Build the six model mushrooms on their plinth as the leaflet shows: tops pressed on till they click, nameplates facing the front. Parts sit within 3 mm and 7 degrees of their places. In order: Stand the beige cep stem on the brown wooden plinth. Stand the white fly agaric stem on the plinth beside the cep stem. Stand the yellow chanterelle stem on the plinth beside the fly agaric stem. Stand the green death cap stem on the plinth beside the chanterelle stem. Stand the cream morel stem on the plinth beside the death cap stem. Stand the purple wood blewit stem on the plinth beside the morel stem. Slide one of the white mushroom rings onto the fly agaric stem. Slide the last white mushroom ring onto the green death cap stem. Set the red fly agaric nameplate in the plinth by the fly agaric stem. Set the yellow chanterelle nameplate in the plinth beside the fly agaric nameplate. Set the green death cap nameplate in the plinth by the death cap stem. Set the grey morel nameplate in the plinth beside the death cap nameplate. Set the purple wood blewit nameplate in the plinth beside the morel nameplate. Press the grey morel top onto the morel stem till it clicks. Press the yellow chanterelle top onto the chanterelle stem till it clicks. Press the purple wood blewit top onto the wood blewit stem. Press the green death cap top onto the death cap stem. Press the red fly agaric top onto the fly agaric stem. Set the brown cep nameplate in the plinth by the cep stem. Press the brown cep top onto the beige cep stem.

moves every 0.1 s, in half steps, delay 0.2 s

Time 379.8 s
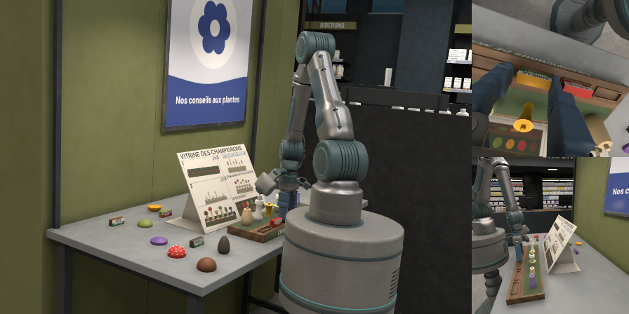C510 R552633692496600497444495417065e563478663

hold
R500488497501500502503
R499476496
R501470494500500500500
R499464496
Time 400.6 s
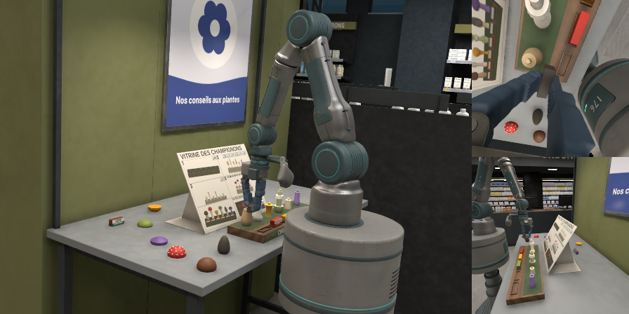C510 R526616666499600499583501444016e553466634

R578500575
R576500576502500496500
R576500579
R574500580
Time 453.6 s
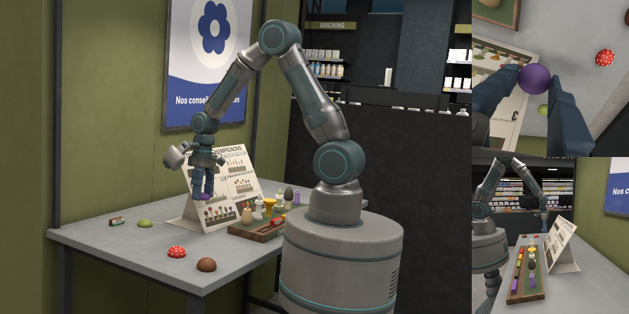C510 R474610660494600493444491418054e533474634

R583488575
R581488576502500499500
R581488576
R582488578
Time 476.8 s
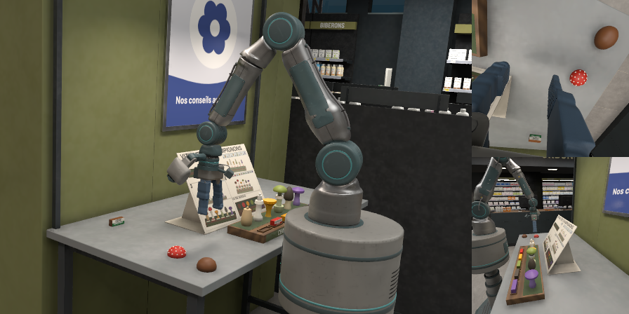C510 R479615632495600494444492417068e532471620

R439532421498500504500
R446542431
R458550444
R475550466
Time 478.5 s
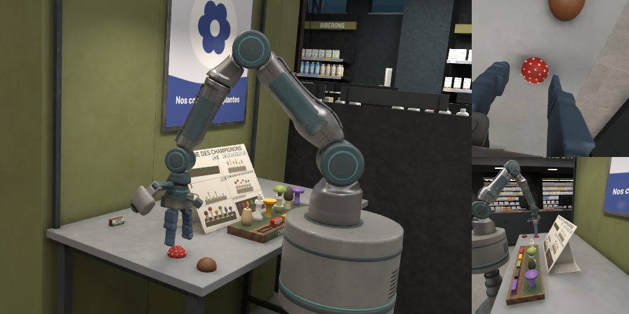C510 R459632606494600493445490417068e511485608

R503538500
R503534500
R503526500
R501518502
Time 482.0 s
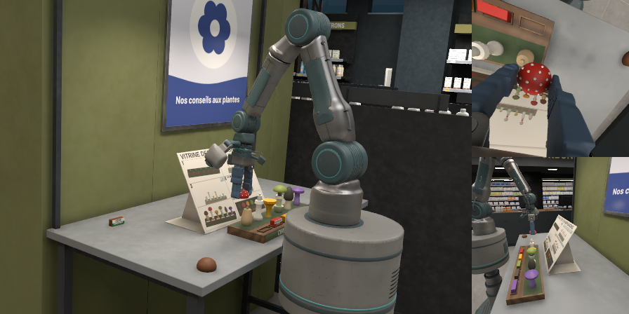C510 R507607664494600493445491417054e552465631

R560486570500500497500
R552500561
R534516542
R519524521
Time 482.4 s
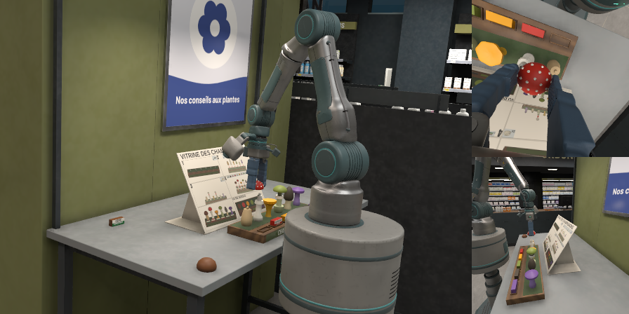C510 R522603681494600492445490417054e559464635

R506518505
hold
hold
hold
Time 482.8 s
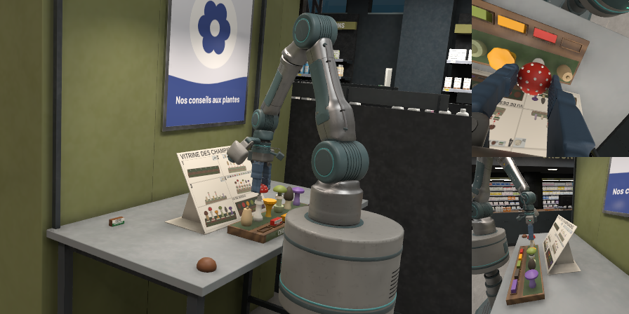C510 R525607686495600493444491417054e559467641

hold
hold
R501498494
hold
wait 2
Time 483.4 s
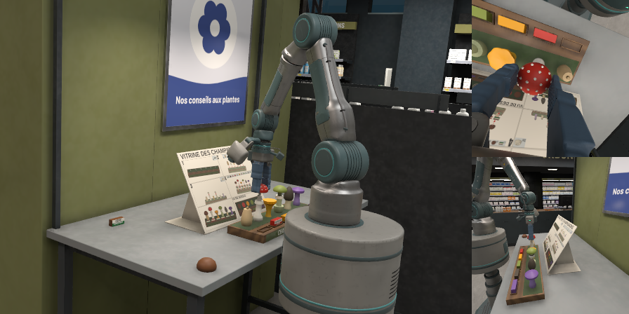C510 R525607686495600493444491417054e559467641

hold
R502502499503500500500
R500504500504500499500
R499508498
R500508497
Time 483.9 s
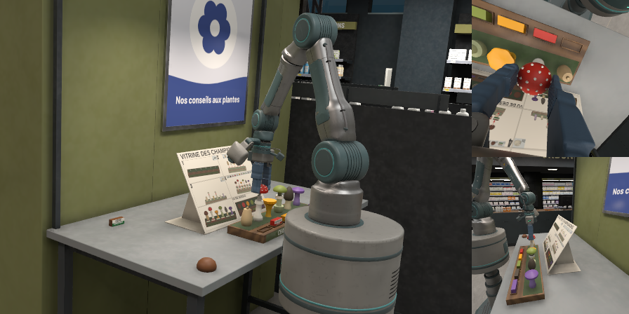C510 R525607686495600494444492417054e559467641

R500510497
R500508497
R500508497
R500508497
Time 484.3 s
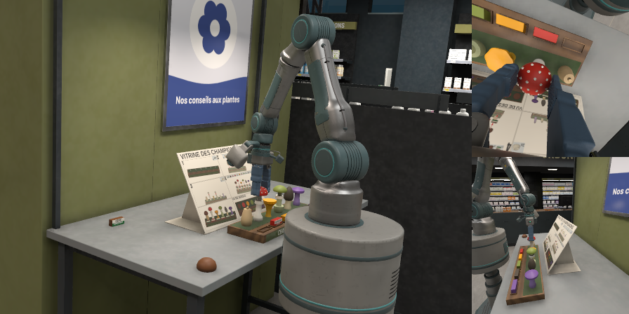C510 R525610686496600494444493417054e557467642

R500510497
R500510497
R502506499
R502500499
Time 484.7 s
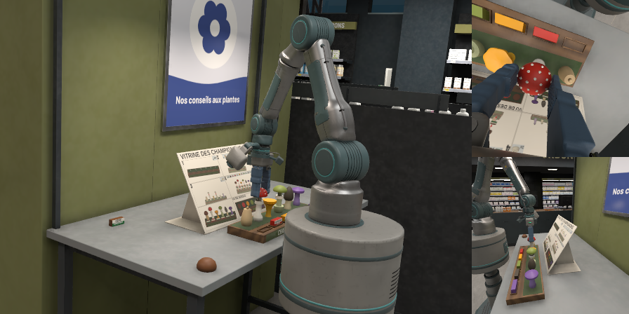C510 R525611686496600495444494417054e557468643

R500498497
hold
hold
R502498499500500500512
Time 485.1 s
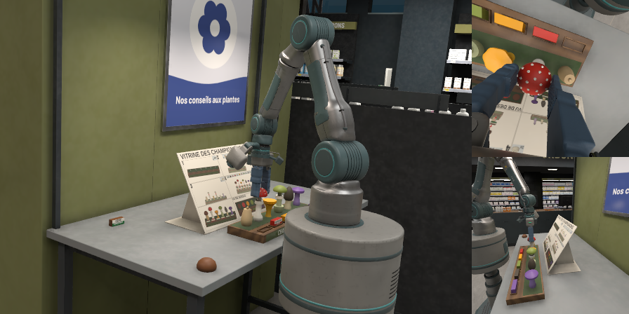C510 R525611686496600494444493417054e557468643

hold
hold
hold
hold
hold
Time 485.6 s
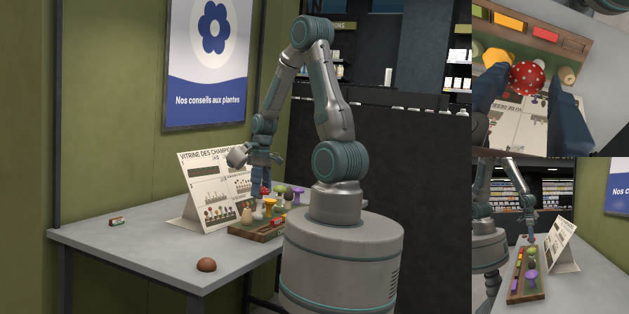C510 R525611686496600494444493417067e557468643

hold
R500498493
R497498490
R494498489
R496498491
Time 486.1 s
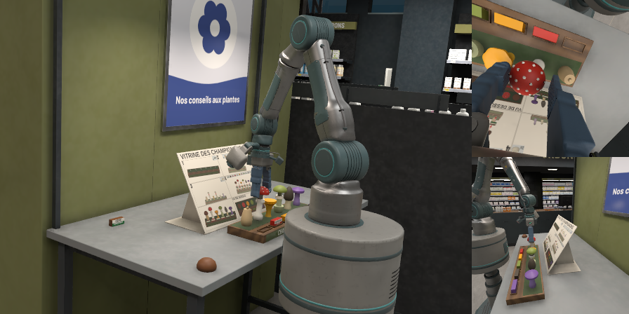C510 R525611686496600494444493417066e557468643

R498500494
R501502494
R502502496
R500502497
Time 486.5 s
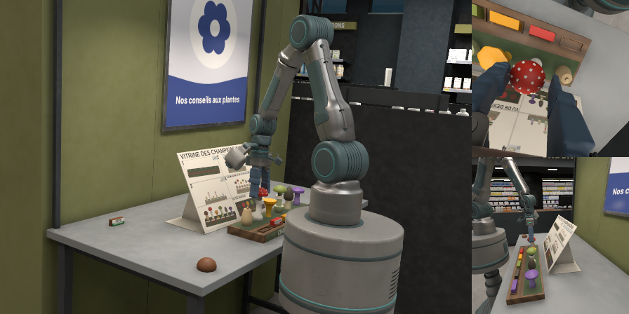C510 R524611684496600494444493417067e556468642

R500504497
R500504497
R500504497
R502502499
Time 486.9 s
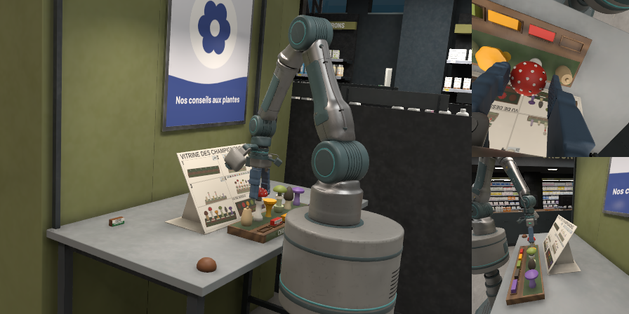C510 R524612684496600494444493417067e556468643

hold
hold
R500498497
hold
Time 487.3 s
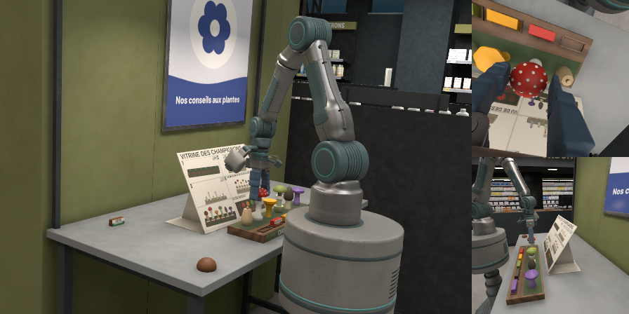C510 R524613684496600494444493417067e555469644

R502498499
R504496502
R507494502
hold
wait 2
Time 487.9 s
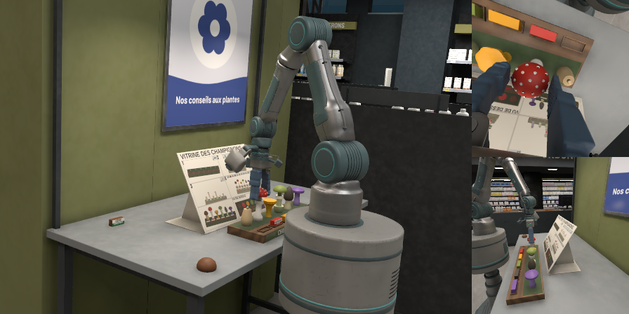C510 R524613685496600494444493417067e556469644

R499484498
R499470496
R499464496
R498462494500498500500
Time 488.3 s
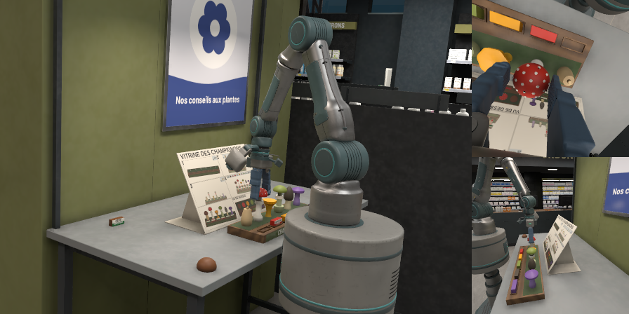C510 R524612685496600494444493417067e556468643

R487440485500494500500
R474416474503490500500
R457410460503482500500
R444422449501476502500
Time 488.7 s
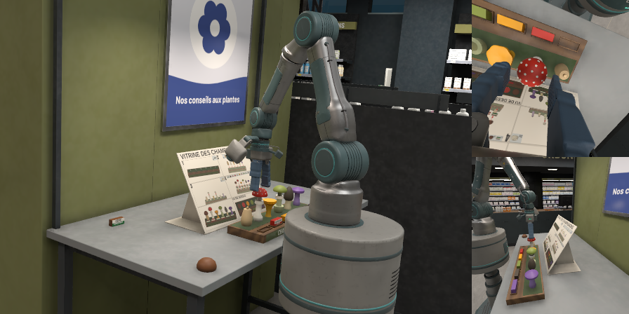C510 R524605684496600494445493417067e560465636

R428438443500472500500
R417452440500468500500
R410466441501464502500
R407478445501464502500
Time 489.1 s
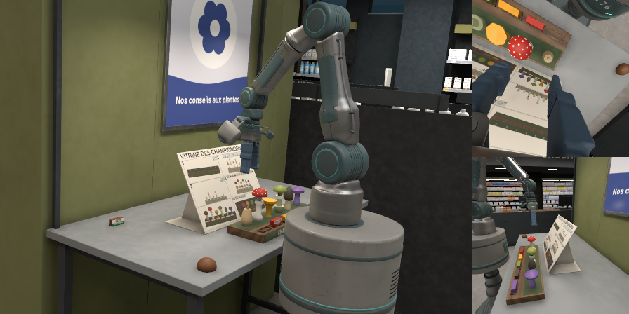C510 R511586674496600496460495409067e564461623

R402486450501462502500
R398492455500462502500
R396496463500460502500
R397498472502460502500
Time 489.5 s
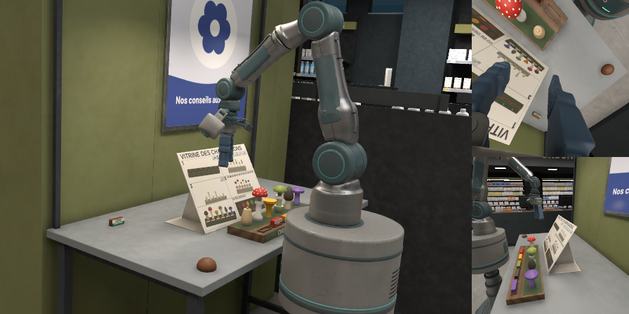C510 R491581663497600497485497401067e558461620

R396498480502460502500
R395498486500462502500
R394498494500462502500
R396498501502462502500
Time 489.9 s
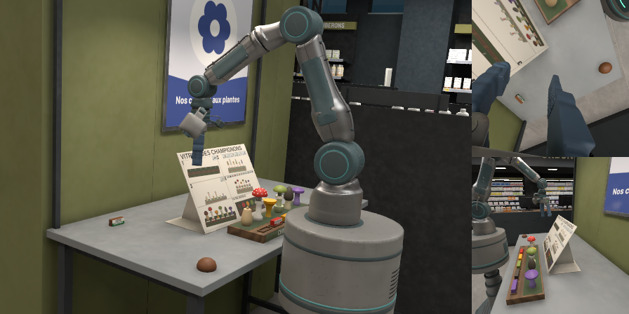C510 R469580657498600498514499401067e544466622

R393500510501462502500
R394502517501460503500
R395508525502462501500
R397514531504464502500
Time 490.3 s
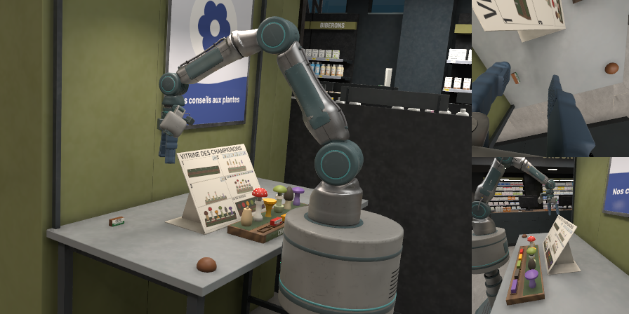C510 R446580657499600499541499409067e528474626

R401526537503464502500
R407536539502466501500
R415552541502470501500
R426568540501474501500
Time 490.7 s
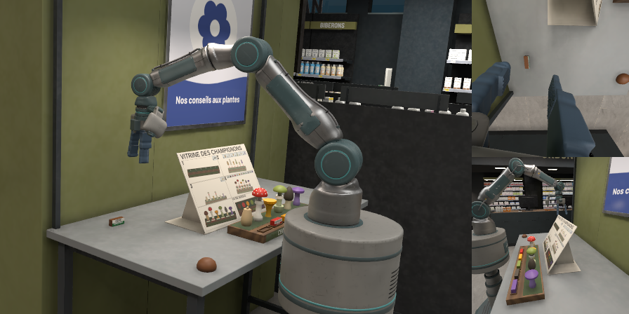C510 R424583663499600500565500424067e510490631

R445586532503480503500
R463598524503486503500
R481604515
R495608506501498502500
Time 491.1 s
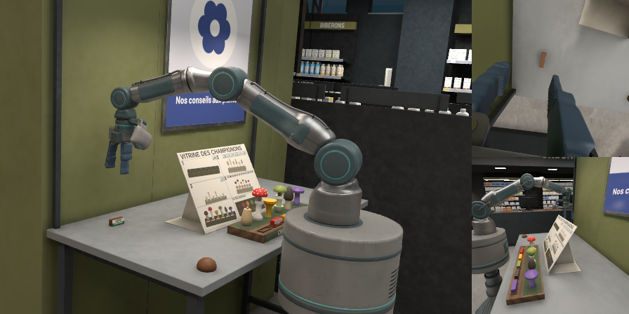C510 R408597671500600500579500438067e496512637

R501604502
R503594500
R503574500
R503552500
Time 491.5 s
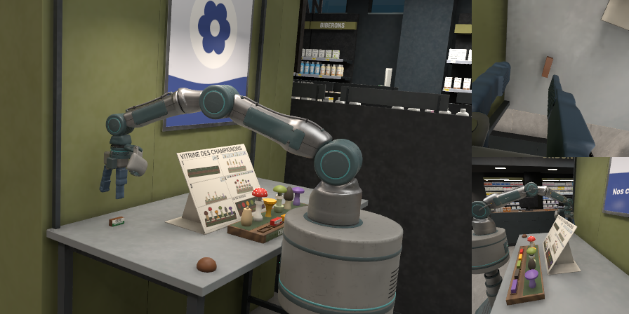C510 R405620672500600501581500441067e491525639

R504524499
hold
hold
hold
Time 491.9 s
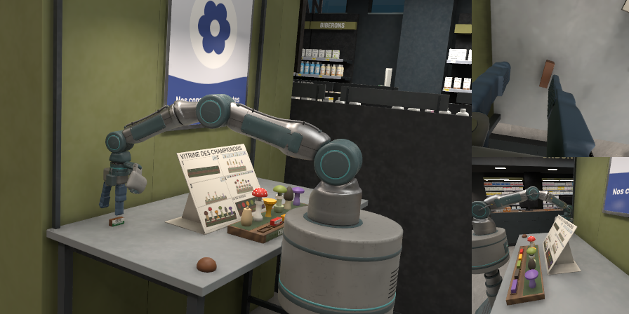C510 R405632673500600501581501441067e489532640

hold
hold
hold
R504496502
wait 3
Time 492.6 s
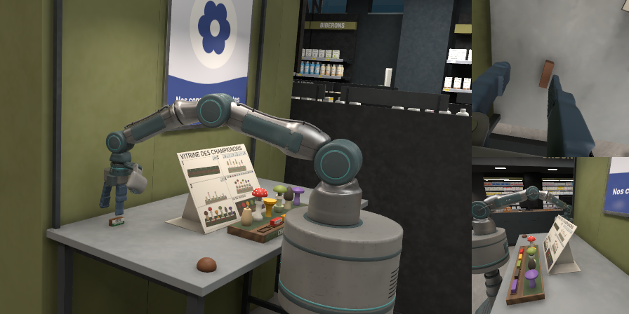C510 R405632673499600501580501441067e489531640

R504510499498500501461
R506524498
R506530498
R504526499
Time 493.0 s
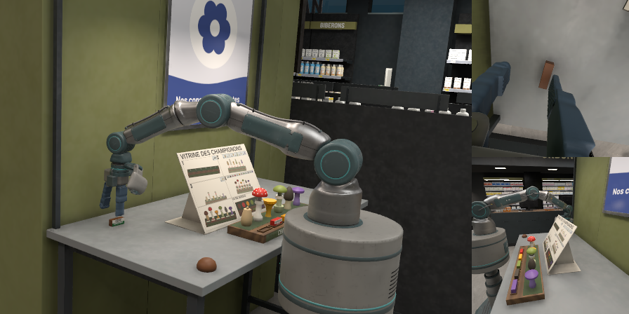C510 R405634673499600500580501441062e489531640

R504520499
R503512500
R503504500
hold
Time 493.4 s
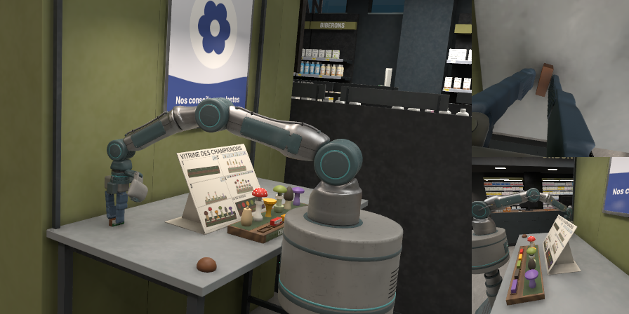C510 R406640673499600500580501441028e488535641

hold
hold
R502498499500500500480
hold
hold
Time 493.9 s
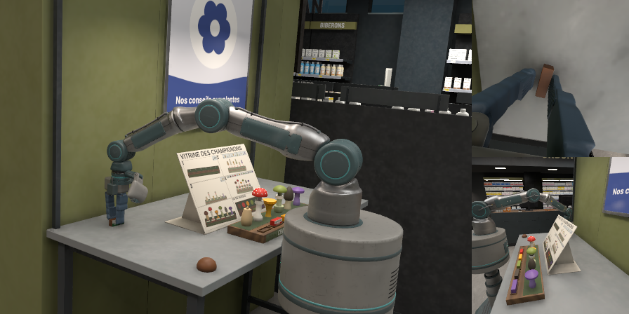C510 R406640673499600500580501441028e488535641

R504496499
hold
hold
hold
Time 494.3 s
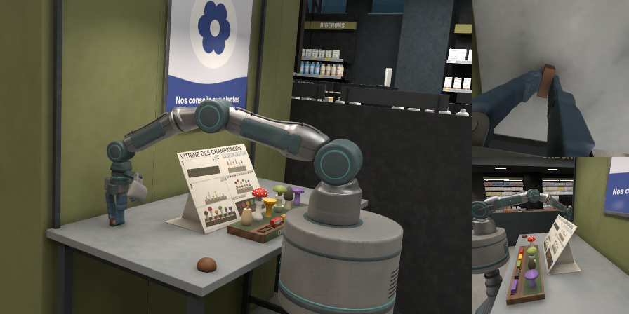C510 R406640673499600500580501441016e488536641

hold
R503476500
R504454499
R504444499
R503456498
R502474499
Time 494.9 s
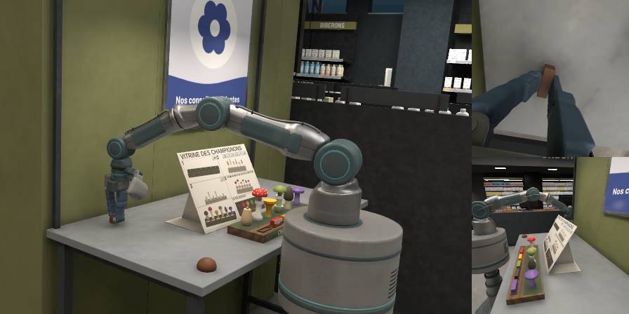C510 R406636673499600500580501441016e489532641

hold
hold
hold
B499500500
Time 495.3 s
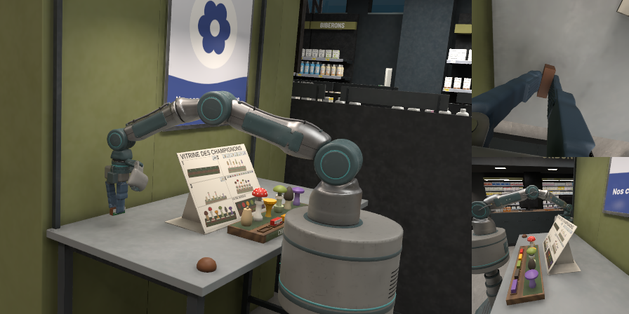C510 R406630673499600500580501441016e489529640

B490501500
B477502500
B468503500
B469503500
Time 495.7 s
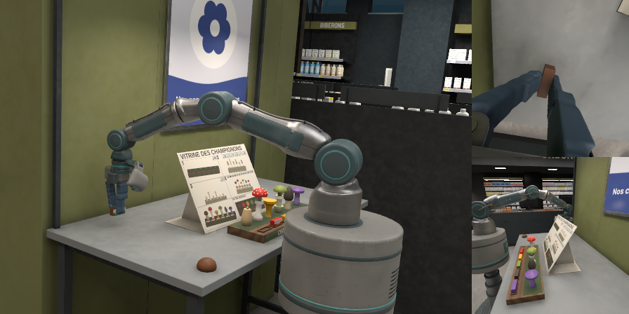C510 R406631672499600500580500441016e491529640

B481502500
hold
hold
hold
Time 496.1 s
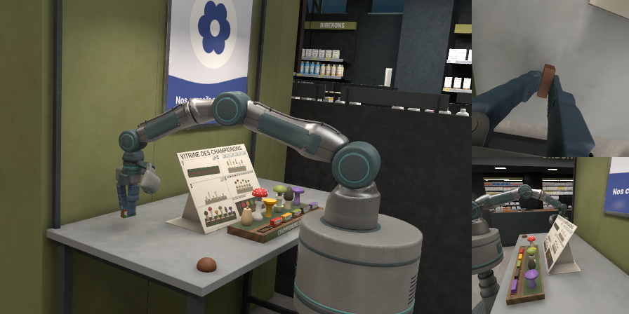C510 R417629665499600500580501441016e500529633

hold
hold
hold
hold
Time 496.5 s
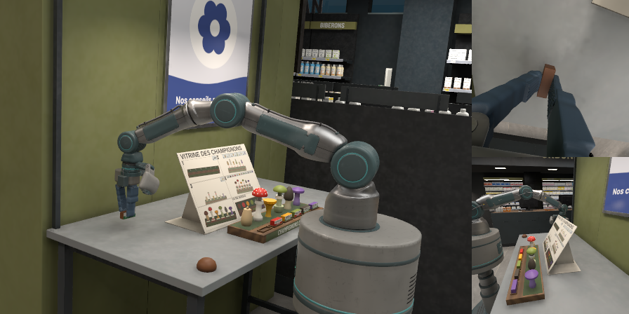C510 R416630666499600500580501441016e500529633

R503472500
R506442498
R514414495
R526404491
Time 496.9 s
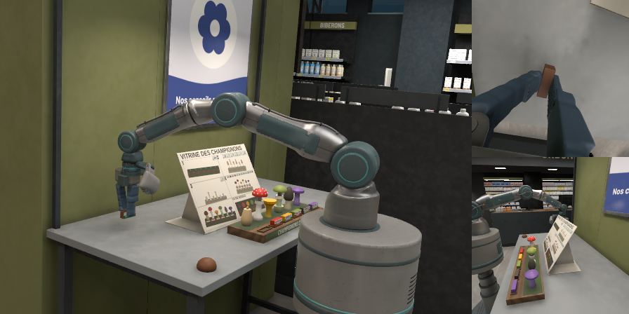C510 R416629666499600500580501441016e501528633

R544404485
R565414480
R586434475
R599454473
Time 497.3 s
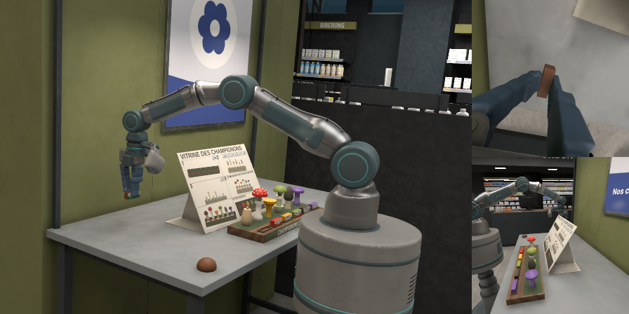C510 R421610664498600500580502441016e507513631

R607476474499498498500
R610490478
R611502480
R611508483
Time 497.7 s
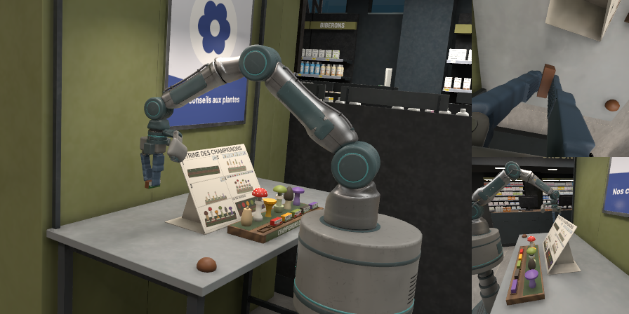C510 R440600659498600501581502441016e521491626

R610512486
R612514489
R613514493
R611512497
